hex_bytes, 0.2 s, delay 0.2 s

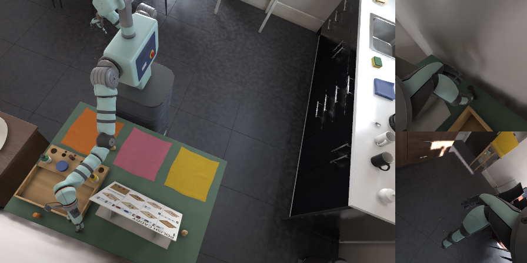R -423 1292 1287, 15 99 -5, -93 16 33, 81, tips 13 -10 103, 18 89 104, 3 90 105. L -341 1293 75, -26 91 -31, -77 -1 64, 36, tips 13 -15 104, 17 -64 105, 3 -63 105. Base. Camera 2214, 17 89 42, 98 -19 0

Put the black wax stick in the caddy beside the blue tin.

80080080080080080000080080080080080080080080080080A7DB82980580B7DD8E9800800800800800800800800800800800800
